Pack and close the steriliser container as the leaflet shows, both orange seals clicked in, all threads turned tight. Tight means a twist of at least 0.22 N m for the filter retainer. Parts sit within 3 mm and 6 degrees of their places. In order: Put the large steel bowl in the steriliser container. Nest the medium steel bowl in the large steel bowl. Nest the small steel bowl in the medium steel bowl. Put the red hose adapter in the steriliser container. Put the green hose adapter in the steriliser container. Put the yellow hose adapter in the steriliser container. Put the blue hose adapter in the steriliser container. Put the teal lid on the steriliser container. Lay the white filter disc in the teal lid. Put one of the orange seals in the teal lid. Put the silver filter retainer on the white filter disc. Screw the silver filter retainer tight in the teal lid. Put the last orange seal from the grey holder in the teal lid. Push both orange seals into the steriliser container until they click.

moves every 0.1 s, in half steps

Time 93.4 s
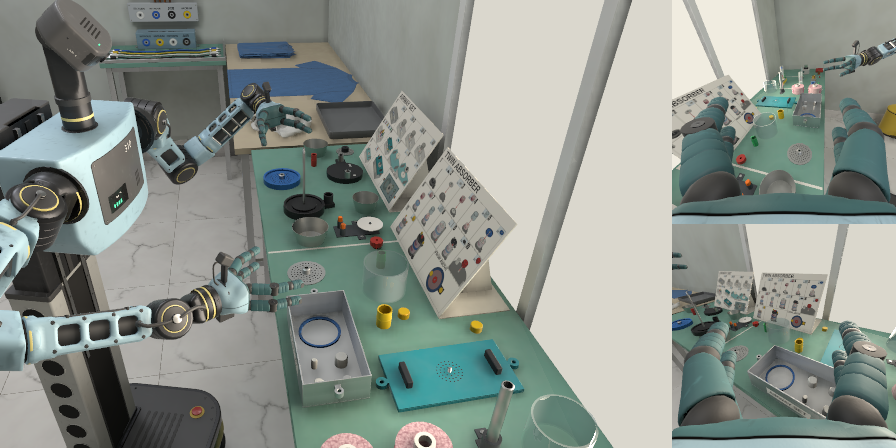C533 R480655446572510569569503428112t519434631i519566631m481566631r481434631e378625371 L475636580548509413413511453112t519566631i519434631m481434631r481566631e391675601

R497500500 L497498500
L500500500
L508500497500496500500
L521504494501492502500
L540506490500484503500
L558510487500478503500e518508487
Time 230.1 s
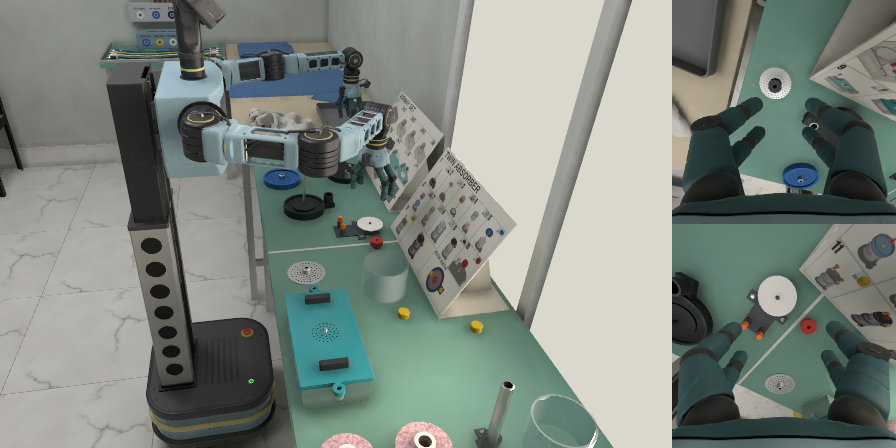C533 R536680584500600500579500438088t518448631i519552631m481552631r481448631e498623515 L522681729500600499559499419043t519530631i519470631m481470631r481530631e450627698

B509526500
B506518500
B503510500
hold
hold
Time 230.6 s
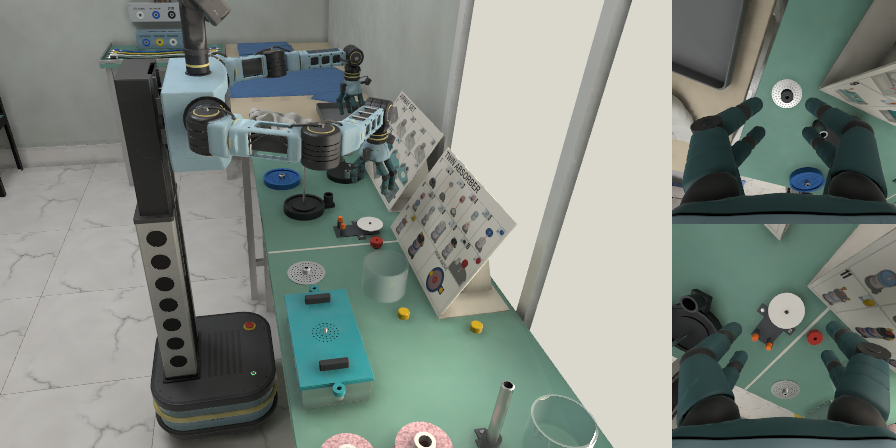C533 R537680591500600500579500438088t518448631i519552631m481552631r481448631e499623523 L523681736500600499559499419043t519530631i519470631m481470631r481530631e451627707

hold
hold
hold
hold
hold
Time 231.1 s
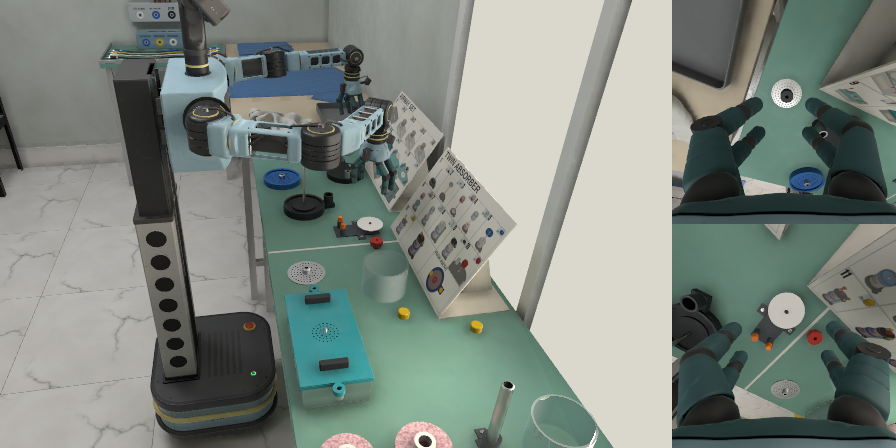C533 R537680591500600500579500438088t518448631i519552631m481552631r481448631e499623524 L523681736500600500559499419043t519530631i519470631m481470631r481530631e452627706

hold
R498524494 L488522487
R499550496 L478550481
R500584493 L467584472
R500600493 L462598469500500500500
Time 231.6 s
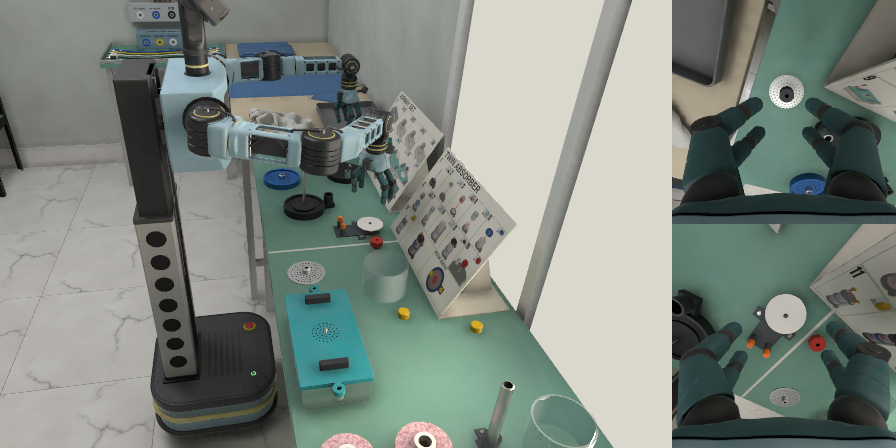C533 R537687590500600500579500438088t518448631i519552631m481552631r481448631e499626524 L520689734500600500559500419043t519530631i519470631m481470631r481530631e447631709

R498594491 L463592467
R500574493 L470572473
R498544494 L481542482
L490520490500500500500
hold
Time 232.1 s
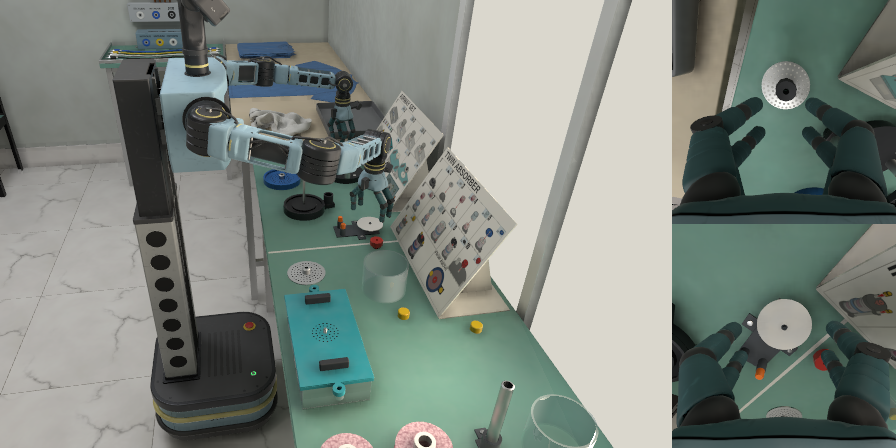C533 R537702589500600500579500438088t518448631i519552631m481552631r481448631e498632525 L515704729500600500559500419043t519530631i519470631m481470631r481530631e440637712

hold
R499498498
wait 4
L497496500
hold
hold
hold
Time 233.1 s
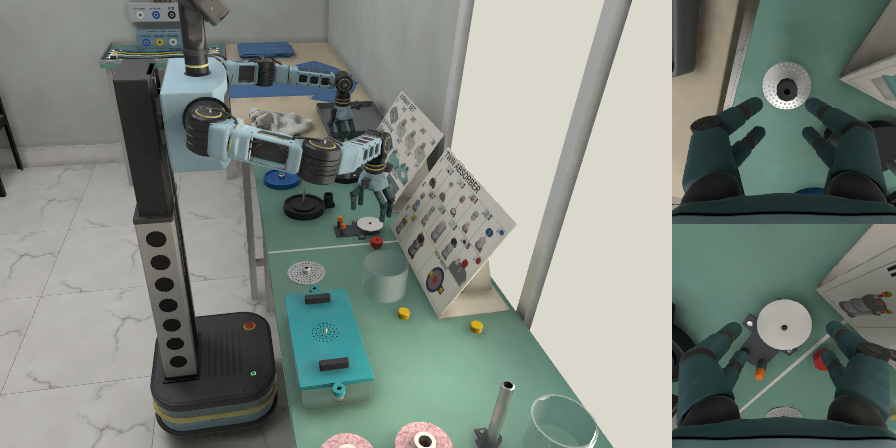C533 R537702589500600500579500438088t518448631i519552631m481552631r481448631e498632525 L515704729500600500559500419043t519530631i519470631m481470631r481530631e440637712

R498526497
R498550497
R498564497
R500554497
R499534498
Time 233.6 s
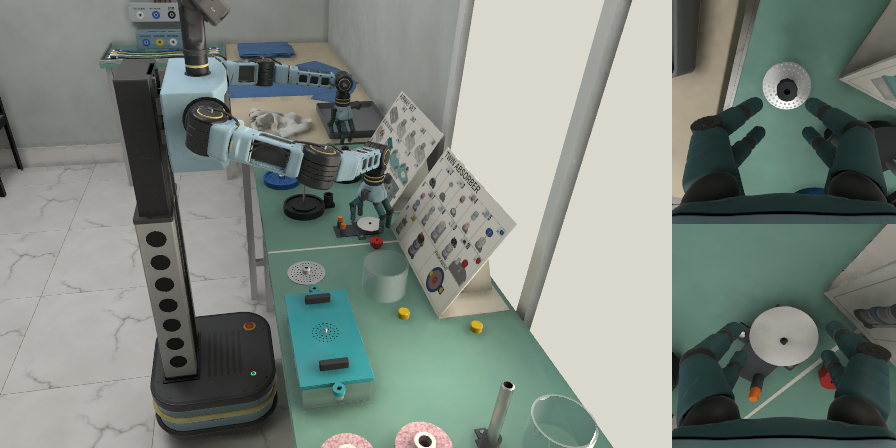C533 R537713589500600500579500438088t518448631i519552631m481552631r481448631e498636526 L515704729500600500559500419043t519530631i519470631m481470631r481530631e440637712

R499514498
hold
hold
Rt500505500i500495500m500494500r500505500
Rt500511500i500489500m500488500r500511500
Rt500511500i500489500m500488500r500511500
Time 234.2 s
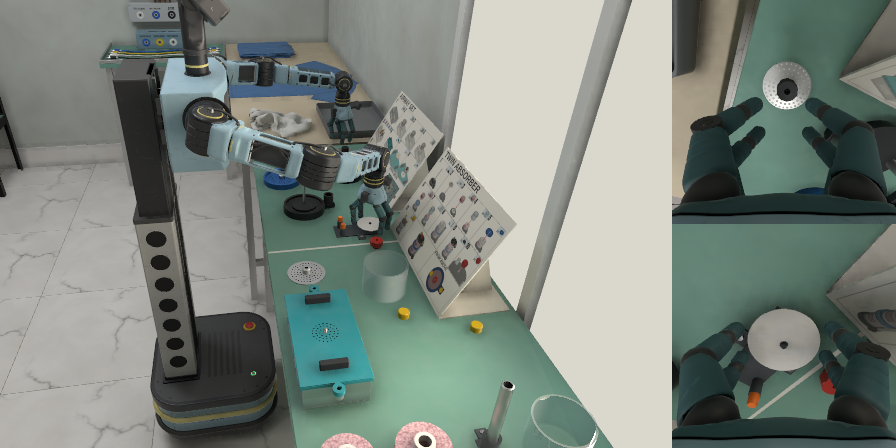C533 R537714589500600500579500438078t518453631i519548631m481547631r481452631e498637527 L515704729500600500559500419043t519530631i519470631m481470631r481530631e440637712

Rt500510500i500489500m500490500r500511500
Rt500502500i500497500m500496500r500504500
Ri500497500m500495500r500503500
R498496497t500501500
R498482497
R499466498
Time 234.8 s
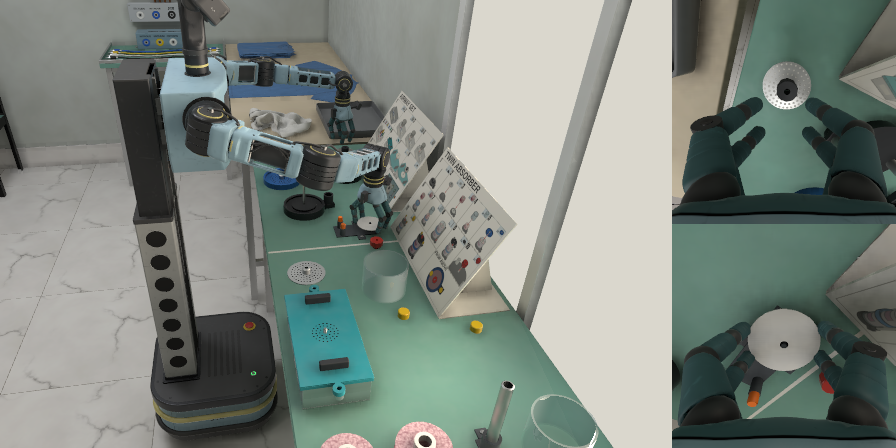C533 R537713589500600500579500438068t518458631i519542631m481542631r481458631e498637526 L515704729500600500559500419043t519530631i519470631m481470631r481530631e440637712

R499448498500502500500
R499440498500504500500
R498442497500508500500
R496452498500510500500
R498468497
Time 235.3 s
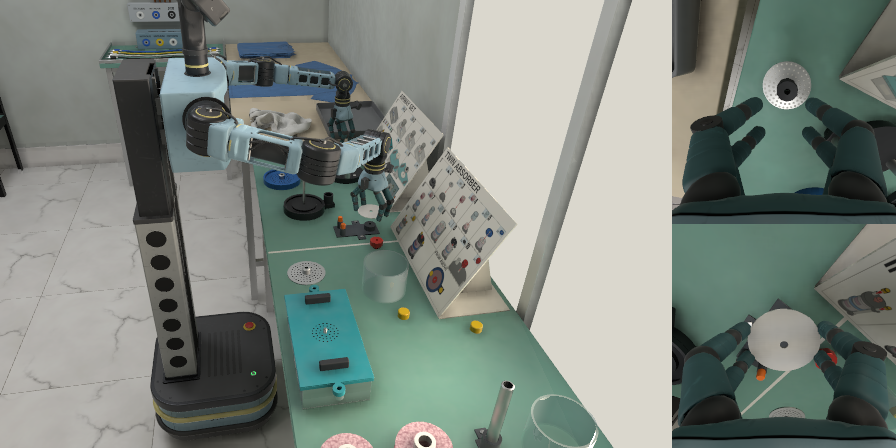C533 R537701589500600500576500435068t518458631i519542631m481542631r481458631e498632524 L515704729500600500559500419043t519530631i519470631m481470631r481530631e440637712

R499484498
hold
hold
hold
R497476490500510500500
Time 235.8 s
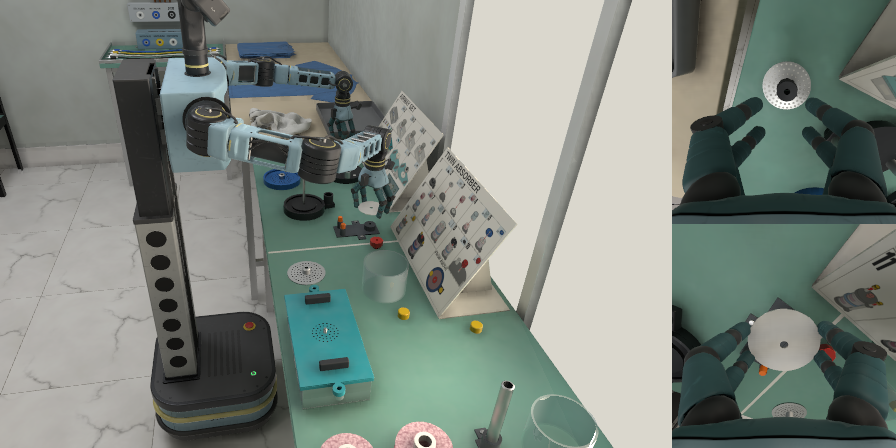C533 R537699589500600500575500434068t518458631i519542631m481542631r481458631e498631524 L515704729500600500559500419043t519530631i519470631m481470631r481530631e440637712

R495452476500520500500
R493446440500532500500
R488460407500538500500
R486476378500542500500
R487486365501542502500
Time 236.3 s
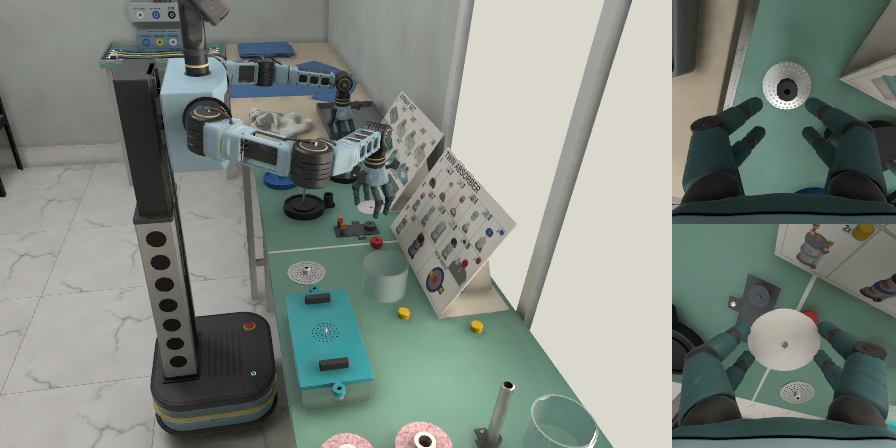C533 R536691573501600500556500417068t518458631i519542631m481542631r481458631e494627511 L515704729500600500559500419043t519530631i519470631m481470631r481530631e440637712

R486490361500542503500
R486492361500540503500
R484494362498540501500e434490415
R482494362498540501500e433486423
R479494361498542501500
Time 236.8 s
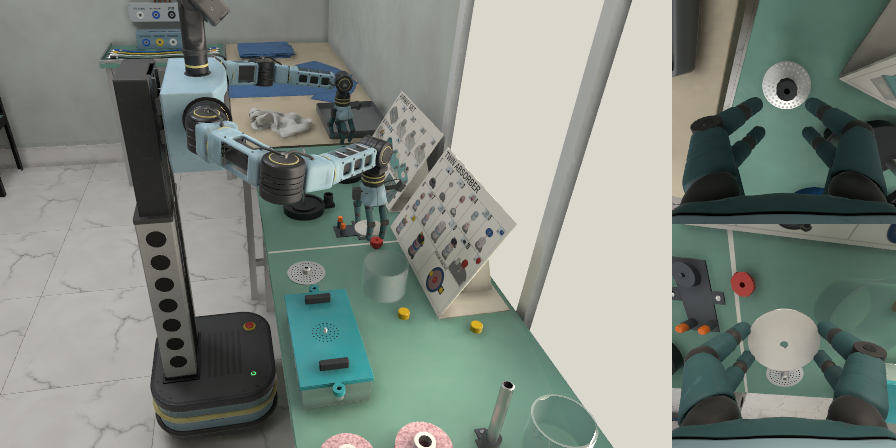C533 R533689542501600501527500404068t518458631i519542631m481542631r481458631e480625490 L515704729500600500559500419043t519530631i519470631m481470631r481530631e440637712

R476494364498542501500
R471494364498542501500
R468494367498542501500
R462494366498542501500
R458496369498542501500
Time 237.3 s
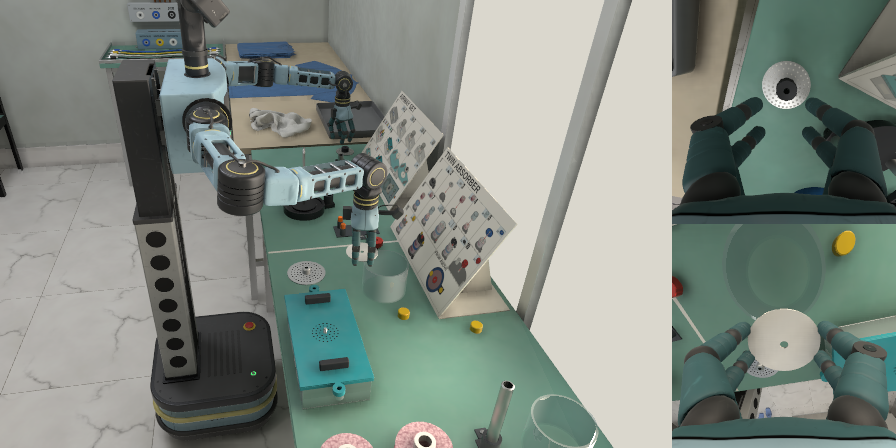C533 R527688515500600501498501400068t518458631i519542631m481542631r481458631e461624476 L515704729500600500559500419043t519530631i519470631m481470631r481530631e440638712

R453496370500542500500
R448496374500542500500
R444496375498542501500
R440498375498540501500
R436500378498540501500
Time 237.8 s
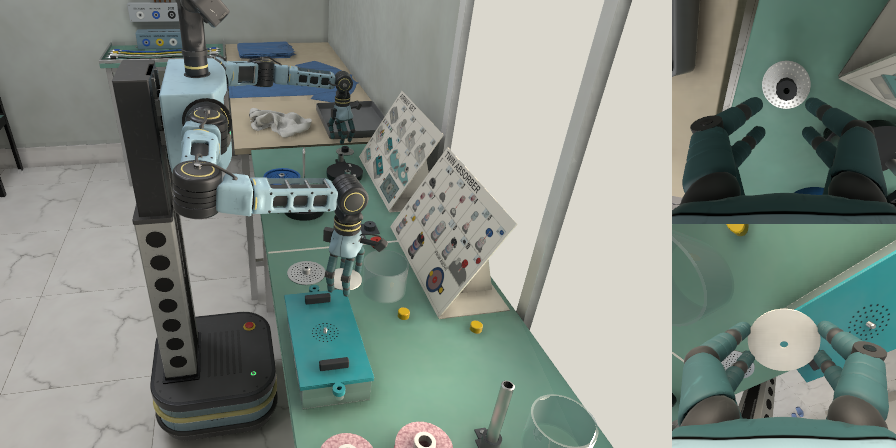C533 R515687484500600501464501407068t518458631i519542631m481542631r481458631e441623470 L515704729500600500559500419043t519530631i519470631m481470631r481530631e441638712

R433500380498540501500
R432498381498542501500
R430498383497542500500e437496499
R430498383497540500500e442500503
R431500387498538501500e455502503
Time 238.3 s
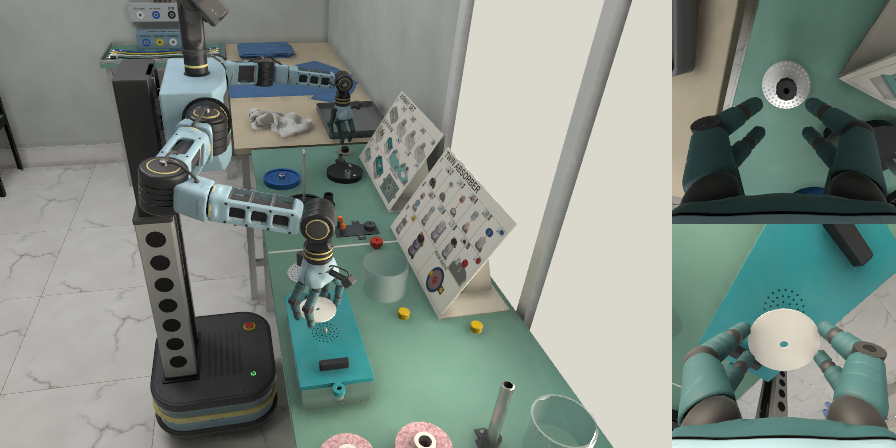C533 R501687460500600500439501421068t518458631i519542631m481542631r481458631e426621470 L515703729500600500559500419043t519530631i519470631m481470631r481530631e441637712

R440500403500534500500
R454500425500526500500
R472498456498516501500
R487498480
hold
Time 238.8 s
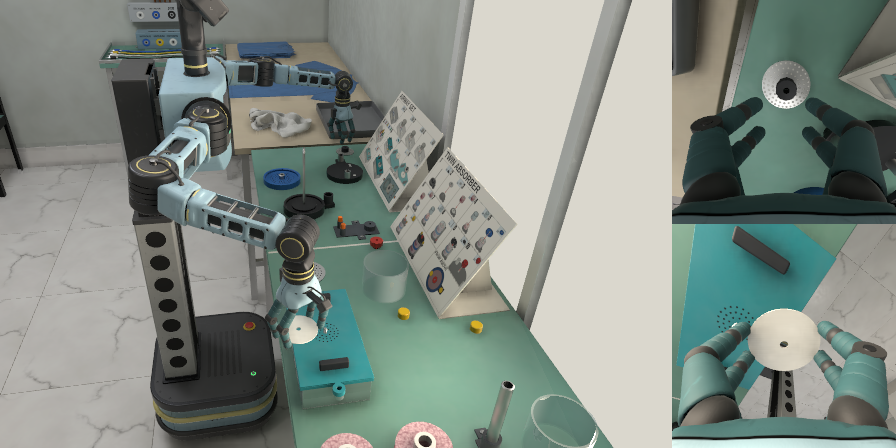C533 R492687445500600501425500433068t518458631i519542631m481542631r481458631e421621470 L515704729500600500559500419043t519530631i519470631m481470631r481530631e441637712

hold
hold
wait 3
R497498502
R498498504
hold
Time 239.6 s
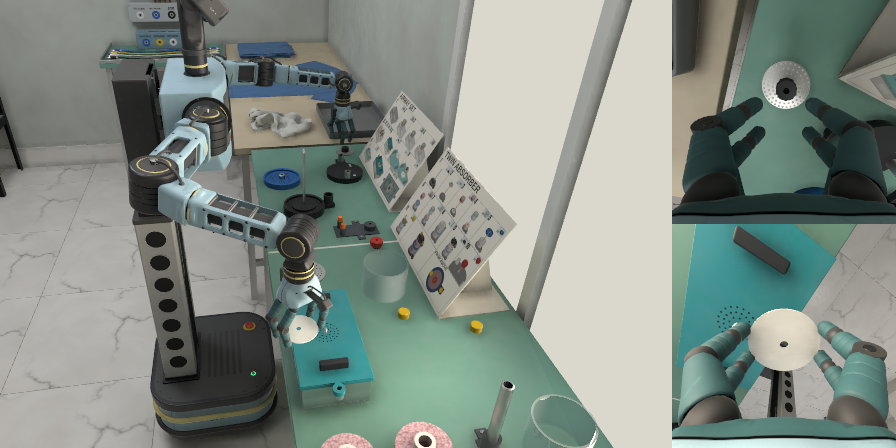C533 R492687445500600500425500433068t518458631i519542631m481542631r481458631e421621470 L515704729500600500559500419043t519530631i519470631m481470631r481530631e441637712

hold
hold
R514498515
R530498530
R545498544
R551500549
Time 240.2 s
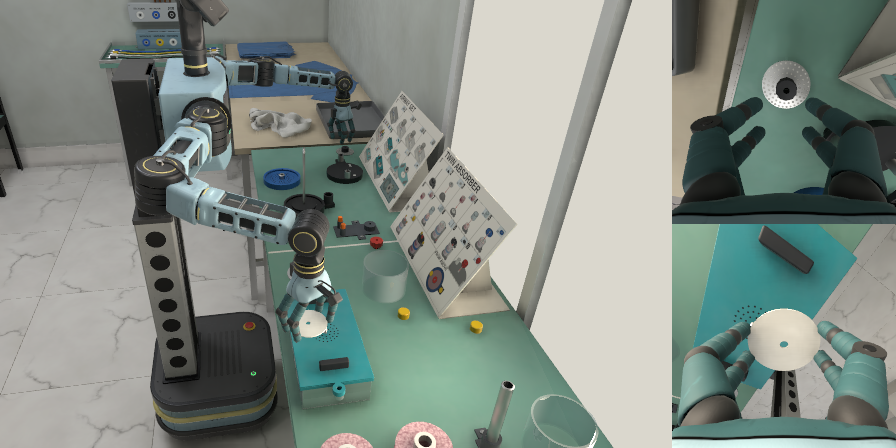C533 R498687450499600500425500433068t518458631i519542631m481542631r481458631e424621470 L515704729500600500559500419043t519530631i519470631m481470631r481530631e441637712

R551510549
R545524544
R529540528
R512548513500500497500
R501544504
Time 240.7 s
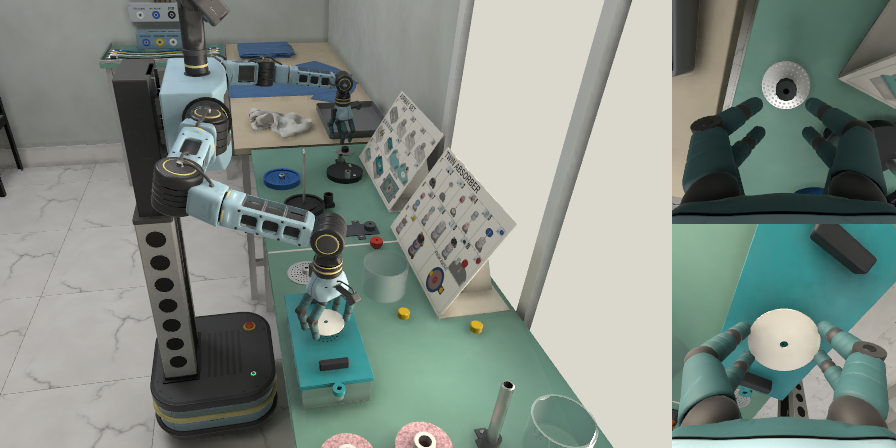C533 R506695457500600500425500433068t518458631i519542631m481542631r481458631e432621469 L515704729500600500559500419043t519530631i519470631m481470631r481530631e441637712

R496534501
R497518500
R498506501500500500500e502506499
Re503506498
hold
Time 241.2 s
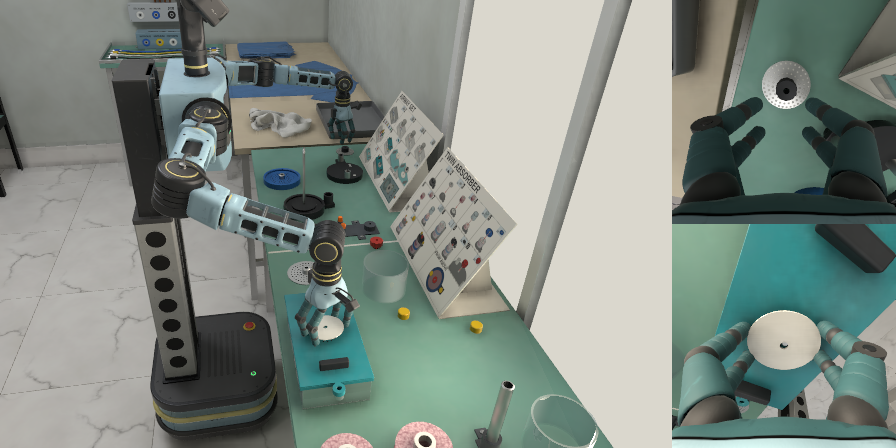C533 R506698457500600500425500433067t518458631i519542631m481542631r481458631e433622469 L515704729500600500559500419043t519530631i519470631m481470631r481530631e441637712

hold
R497500500
Ri500498500
R497498500
R499496498
hold
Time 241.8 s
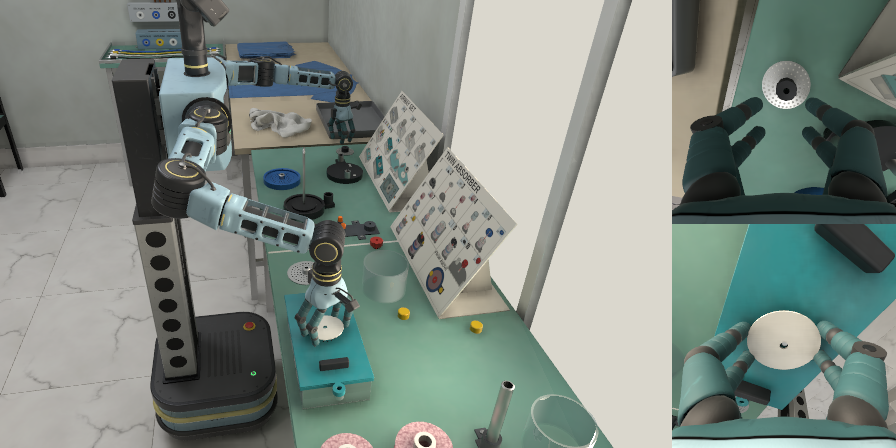C533 R506698457500600500425500433067t518458631i519542631m481542631r481457631e433622469 L515704729500600500559500419043t519530631i519470631m481470631r481530631e441637712

R499498498
hold
R497502500
hold
hold
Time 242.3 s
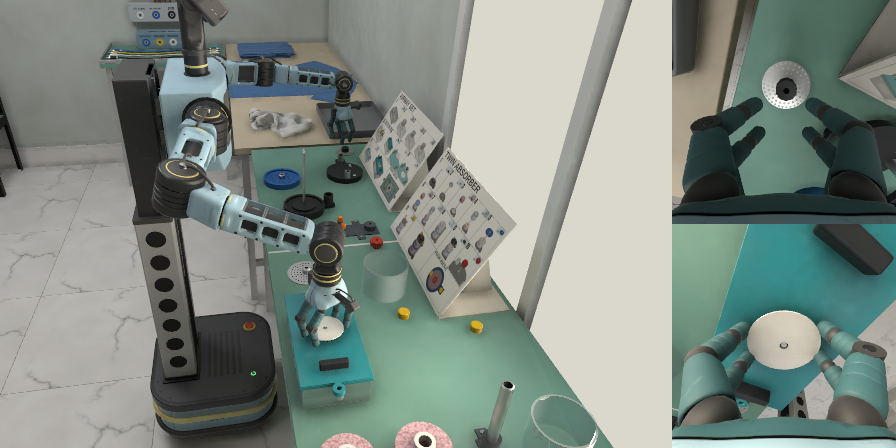C533 R506698457500600500425500433067t518458631i519542631m481542631r481457631e433622469 L515704729500600500559500419043t519530631i519470631m481470631r481530631e441637712

hold
R498498501
hold
hold
Rt500501500i500499500m500498500r500502500
Rt500501500i500501500m500501500r500501500
Rt500498500i500502500m500502500r500498500
Rt500495500i500504500m500504500r500495500
Rt500493500i500505500m500505500r500494500
Rt500495500r500496500
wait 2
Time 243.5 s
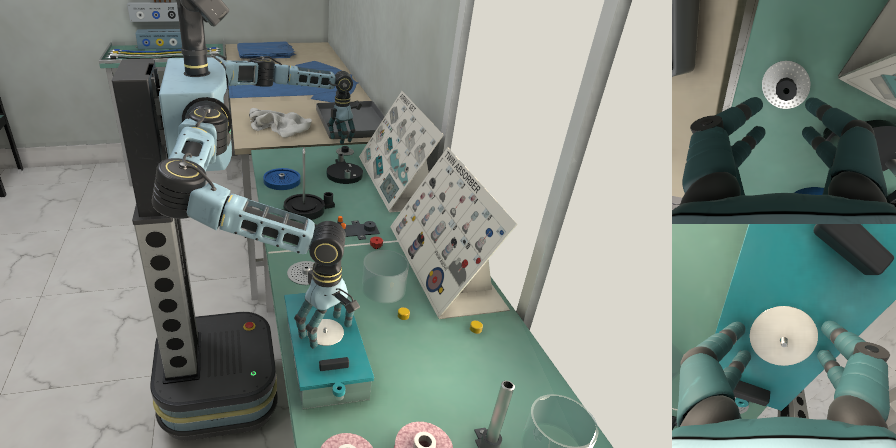C533 R506698457500600500425500433080t518452631i519548631m481548631r481452631e433622469 L515704729500600500559500419043t519530631i519470631m481470631r481530631e441637712

R498486501
R497462500
R497438502500494497500
R496420505501484494500
R499426528500474490500e470500500
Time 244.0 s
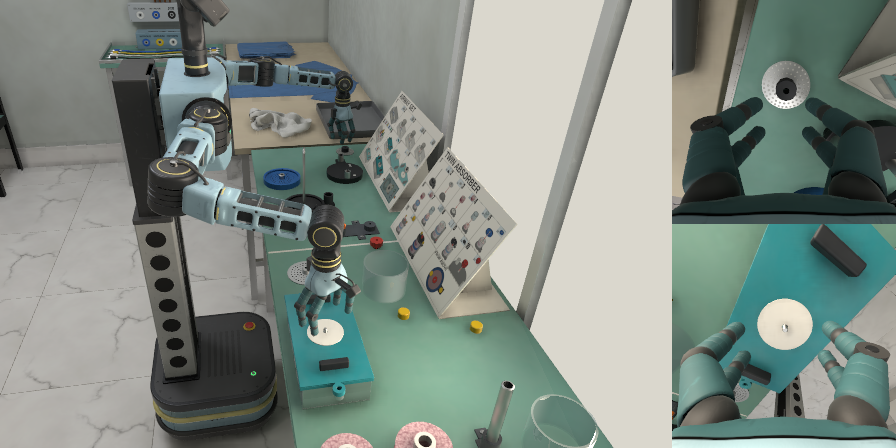C533 R506687457502600500429502429080t518451631i519548631m481548631r481452631e430621469 L515704729500600500559500419043t519530631i519470631m481470631r481530631e441637712

R501450562500466487500e470506500
R505478594501460484500
R505496611504458485500
R506502618504458485500
R505504621504458485500
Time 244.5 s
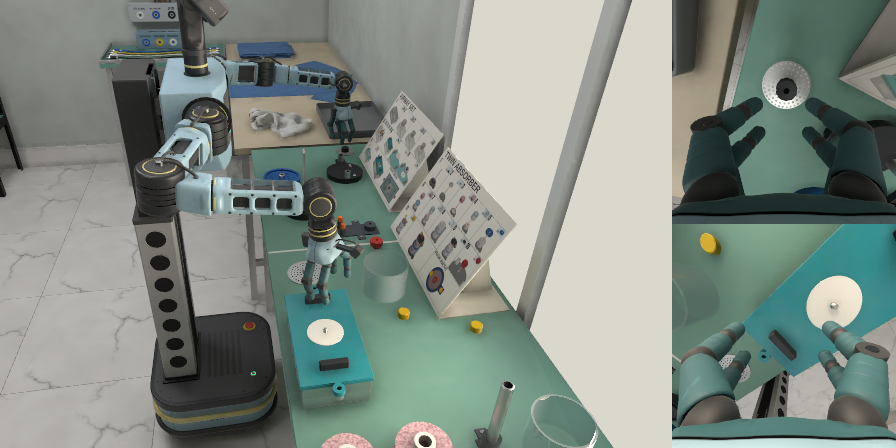C533 R507683479513599503454509412080t518451631i519548631m481548631r481452631e424622470 L515704729500600500559500419043t519530631i519470631m481470631r481530631e441637712

R505504621502458483500e502504499
R505504621505458484500e509506498
R505504621505458484500e516506498
R505506621504458485500e525502496
R505506621502458483500e535502497
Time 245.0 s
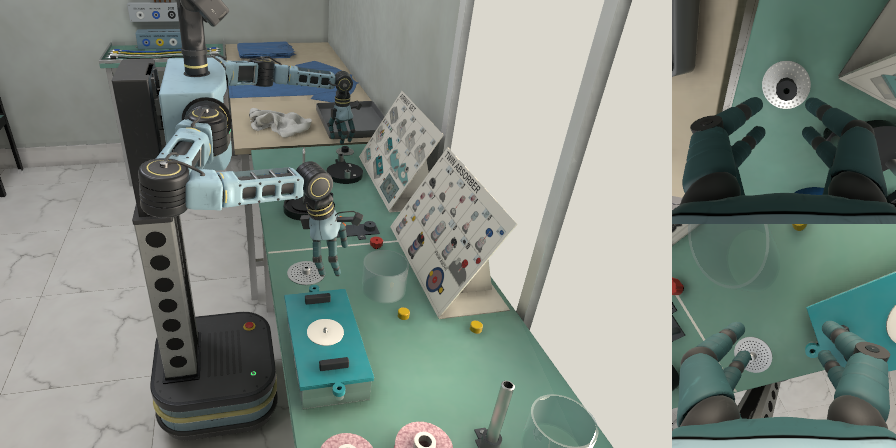C533 R509684503522597509482513402080t518451631i519548631m481548631r481452631e426622470 L515704729500600500559500419043t519530631i519470631m481470631r481530631e441637712

R505506621502458483500e542502496
R505504621505458484500e549502499
R505504621505458484500e558504501
R505504621505458484500
R505506621504458485500
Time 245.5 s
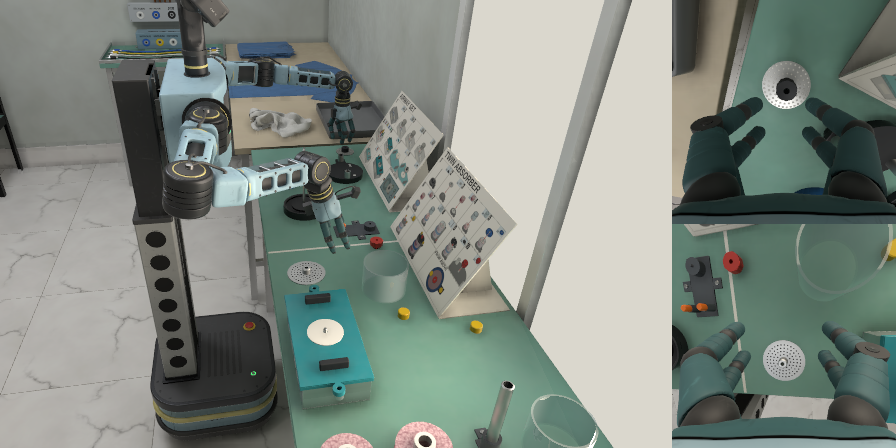C533 R511685532530593520519515403080t518451631i519548631m481548631r481452631e437623470 L515704729500600500559500419043t519530631i519470631m481470631r481530631e441637712

R507504620504458485500
R507504620502458483500
R506504618502458483500
R505506621504458482500e597508533
R505506621505458484500e597508543
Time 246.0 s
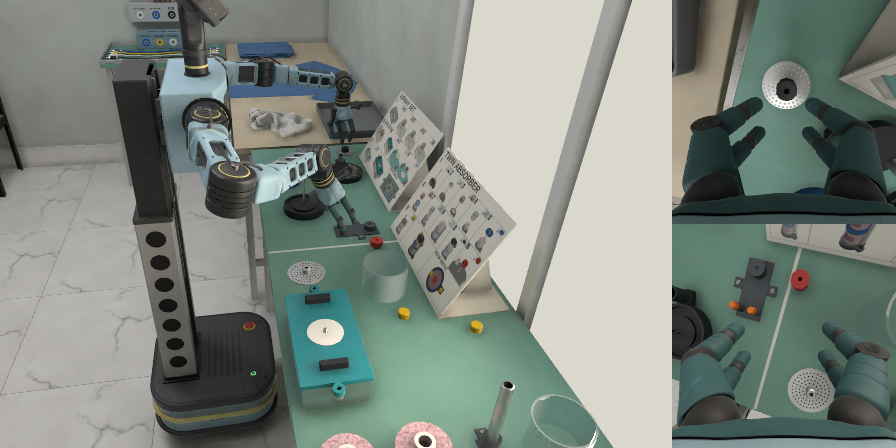C533 R513686559533589531550512414080t518451631i519548631m481548631r481452631e457625474 L515704729500600500559500419043t519530631i519470631m481470631r481530631e441637712

R507504620504458485500e598508552
R506504618502458483500e595506557
R506504618502460483500
R505512611502460483500
R506524598504458485500
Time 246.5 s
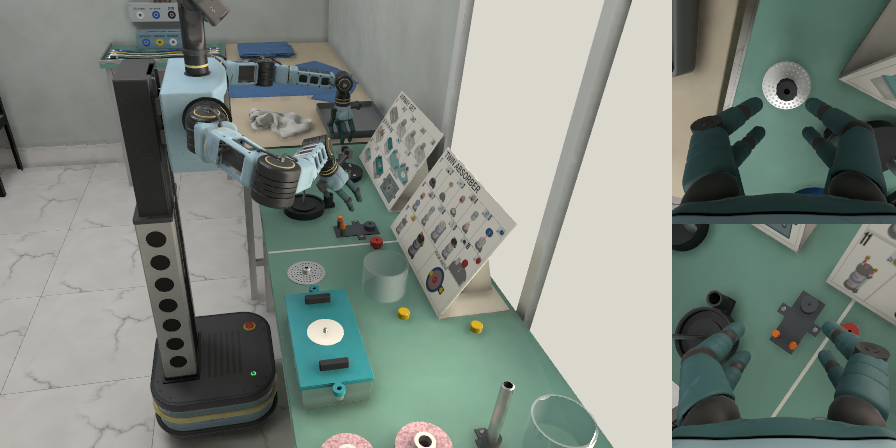C533 R515687582532585541573506432080t518451631i519548631m481548631r481452631e477626487 L515704729500600500559500419043t519530631i519470631m481470631r481530631e441637712

R503536575504462485500
R501546544503468488500
R500540520503478490500
R498526504
R499510498
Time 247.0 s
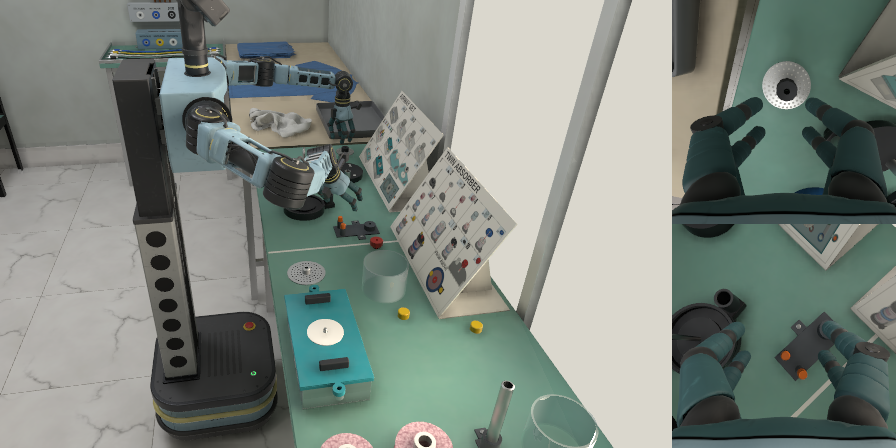C533 R516695593529582549586500450080t518451631i519548631m481548631r481452631e483630493 L515704729500600500559500419043t519530631i519470631m481470631r481530631e441637712

hold
hold
hold
L499498498
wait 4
R498500497
hold
hold
hold
R500526497t500511500i500489500m500488500r500511500 L499526496
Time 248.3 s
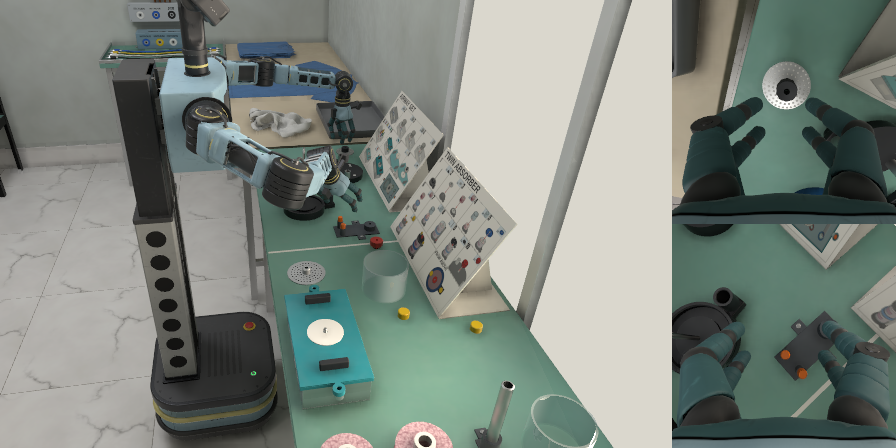C533 R515696593529582550586500450080t518451631i519548631m481548631r481452631e483631493 L515704729500600500559500419043t519530631i519470631m481470631r481530631e441637712

R502550496 L501550494
R502564496t500511500i500489500m500488500r500511500 L501564494
R500556497t500511500i500489500m500488500r500511500 L502554496
R498536497t500512500i500488500m500488500r500512500 L498534497
Rt500512500i500488500m500488500r500512500
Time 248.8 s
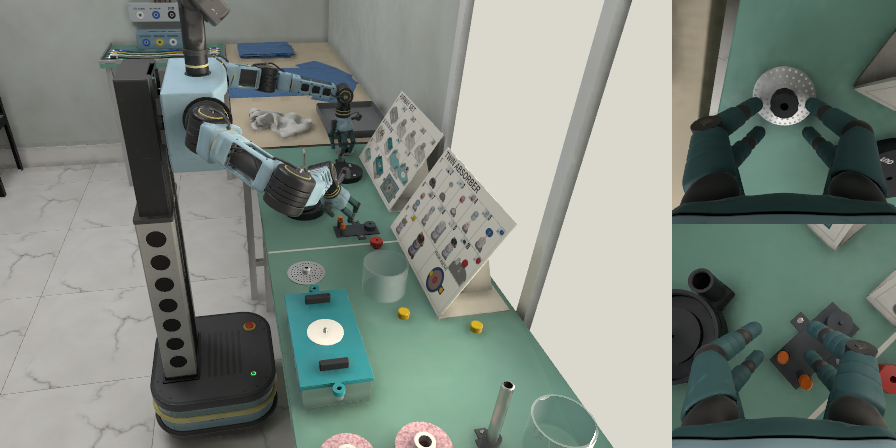C533 R516707592529582550586500450046t518469632i519532632m481531631r481468632e483635495 L516715728500600500559500419043t519530631i519470631m481470631r481530631e443641709

Rt500507498i500490498m500490498r500510498 L496502498
Rt500522492i500467487m500467487r500533487
Rt500509498i500487497m500488497r500513497
Rt500496502i500506502m500506502r500495502
Rm500512504r500488504
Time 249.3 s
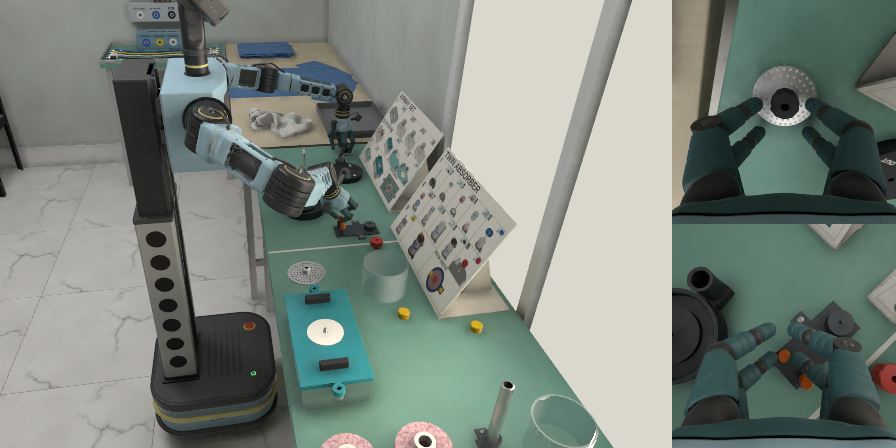C533 R516707592529582550586500450017t518482630i519515629m481517629r481483630e483636495 L515715728500600500559500419043t519530631i519470631m481470631r481530631e443642709

Rm500511503
Ri500505501m500504501r500496501
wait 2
Rm500498500r500502500
Rm500495499r500505499
hold
Rm500495499r500505499
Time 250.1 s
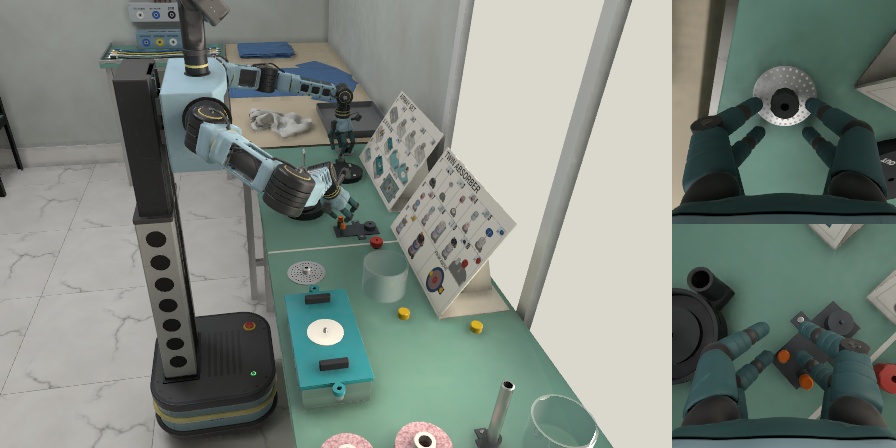C533 R516707592529582550586500450029t518477631i519523631m481519630r481481631e483636495 L515715728500600500559500419043t519530631i519470631m481470631r481530631e443642709

Rm500496499r500504499
Rm500496499r500504499
Rm500496499r500504499
Rm500496499r500504499
Rr500504499
Rm500497499r500504499
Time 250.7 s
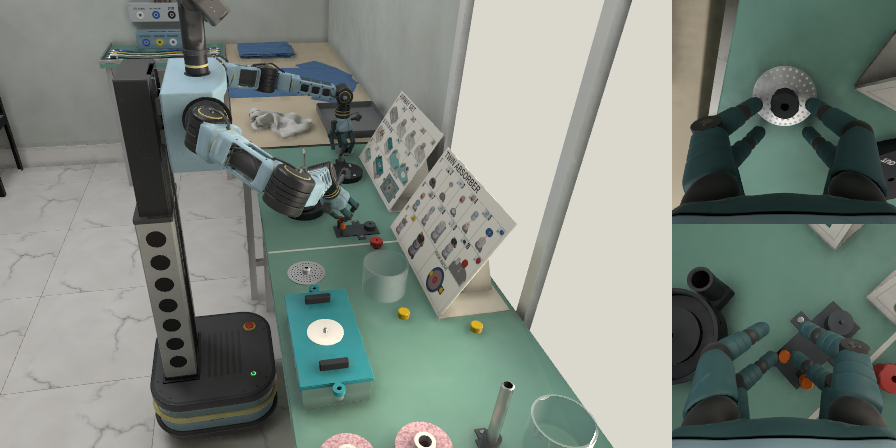C533 R516707592529582550586500450029t518477631i519523631m481515629r481486629e483636495 L515715728500600500559500419043t519530631i519470631m481470631r481530631e443642709

Rm500496499r500504498
hold
hold
Rm500498499r500502499 Lt500488500i500512500m500512500r500489500
Lr500488500
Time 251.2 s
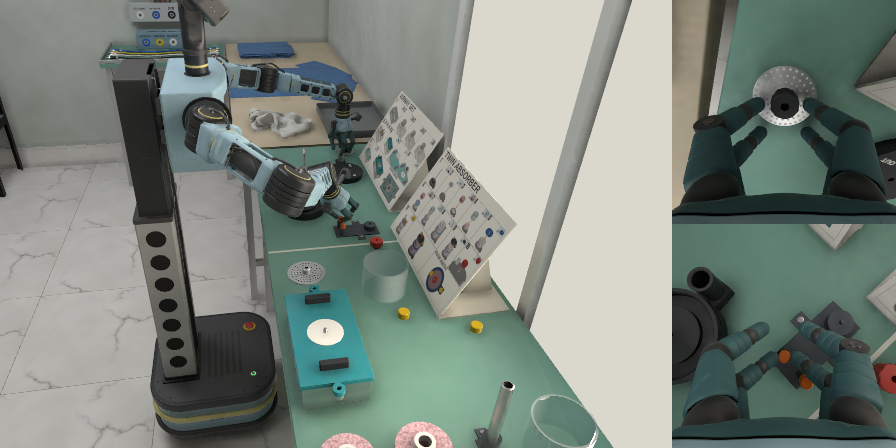C533 R516707592529582550586500450029t518477631i519523631m481514629r481486629e483636495 L515715728500600500559500419032t519524631i519475631m481475631r481525631e443642709

Rr500502500 Lt500492500i500511500m500511500r500489500
Lt500496499i500506499m500505499r500495499
hold
Lt500495498i500506498m500504499r500496499
R497486500 L499486498
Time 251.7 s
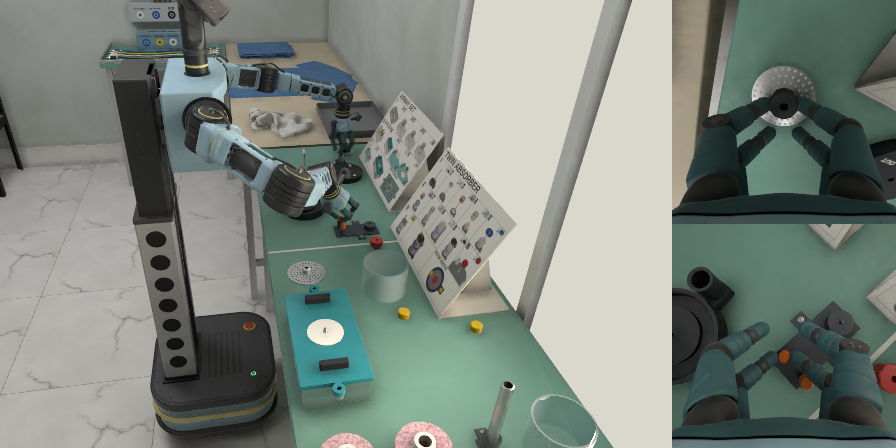C533 R516707592529582550586500450029t518477631i519523631m481514629r481486630e483636495 L515715728500600500559500419023t519520631i519480631m481483630r481517630e443642709

R497460500 L499462498t500495499
R501440494500504500500e498470491 L498434494500506500500m500501500r500499500
R506430488500508500500 L498412487500514500500
R512434476500518500500 L503414460500524500500
R520440463500530500500 L510432423500530500500
